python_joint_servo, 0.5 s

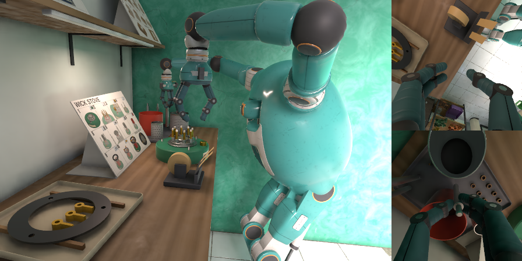R joints 106 90 -89 77 106 -87 -124, 511 -496 168, -2 0 -100, -67 74 2, 7, tips 0 -13 145, 12 11 146, -12 12 147. L joints 127 93 -88 119 -66 92 -112, 402 287 257, 1 0 -100, -96 -27 -1, 35, tips 0 27 145, 12 -25 146, -12 -25 147. Torso joints 433. Base. Camera 452 980 386, -8 -97 -24, -100 7 4
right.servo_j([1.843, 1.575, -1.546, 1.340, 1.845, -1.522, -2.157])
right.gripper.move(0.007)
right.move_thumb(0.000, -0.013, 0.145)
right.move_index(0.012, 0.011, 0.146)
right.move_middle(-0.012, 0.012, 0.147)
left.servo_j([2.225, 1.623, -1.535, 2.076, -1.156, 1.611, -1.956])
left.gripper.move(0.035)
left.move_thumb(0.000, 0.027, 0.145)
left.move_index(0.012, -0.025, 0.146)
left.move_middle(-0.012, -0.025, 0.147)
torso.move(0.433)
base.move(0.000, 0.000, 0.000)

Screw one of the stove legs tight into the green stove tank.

right.servo_j([1.915, 1.603, -1.532, 1.688, 1.837, -1.523, -2.219])
right.gripper.move(0.000)
right.move_thumb(0.000, 0.002, 0.138)
right.move_index(0.012, 0.000, 0.142)
right.move_middle(-0.012, -0.002, 0.141)
left.servo_j([2.225, 1.624, -1.535, 2.077, -1.156, 1.611, -1.956])
left.move_thumb(0.000, 0.026, 0.145)
left.move_middle(-0.012, -0.026, 0.147)
